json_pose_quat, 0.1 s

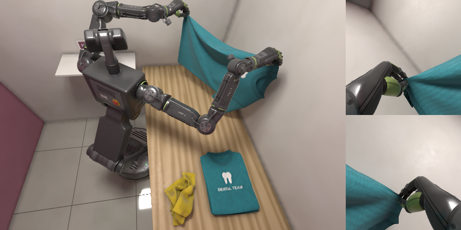R 369 -702 559, 52 -68 -52, 52 -24 82, 0, tips 14 42 123, 21 57 126, 4 57 126, -12 49 122, -27 51 109. L 566 -146 554, 70 -36 -61, -52 33 -79, 0, tips 20 -49 121, 24 -62 126, 4 -51 123, -13 -52 121, -28 -53 109. Base. Camera -446 -535 1020, 53 20 -82, 45 -89 7
{"right": {"position": [0.369, -0.702, 0.559], "rotation": [0.480, 0.781, 0.389, 0.091], "gripper": 0.000, "thumb": [0.014, 0.042, 0.123], "index": [0.021, 0.057, 0.126], "middle": [0.004, 0.057, 0.126], "ring": [-0.012, 0.049, 0.122], "little": [-0.027, 0.051, 0.109]}, "left": {"position": [0.566, -0.146, 0.554], "rotation": [0.240, -0.447, 0.778, -0.371], "gripper": 0.000, "thumb": [0.020, -0.049, 0.121], "index": [0.024, -0.062, 0.126], "middle": [0.004, -0.051, 0.123], "ring": [-0.013, -0.052, 0.121], "little": [-0.028, -0.053, 0.109]}, "base": [0.000, 0.000, 0.000]}

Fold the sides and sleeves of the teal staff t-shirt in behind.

{"right": {"position": [0.376, -0.697, 0.559], "rotation": [0.479, 0.778, 0.396, 0.095], "thumb": [0.018, 0.058, 0.117], "index": [0.020, 0.043, 0.121], "middle": [0.005, 0.050, 0.122]}, "left": {"position": [0.567, -0.139, 0.554], "rotation": [0.245, -0.448, 0.775, -0.371], "thumb": [0.021, -0.079, 0.101], "index": [0.019, -0.034, 0.114], "middle": [0.005, -0.046, 0.120], "little": [-0.027, -0.053, 0.109]}, "base": [0.001, -0.001, -0.009]}
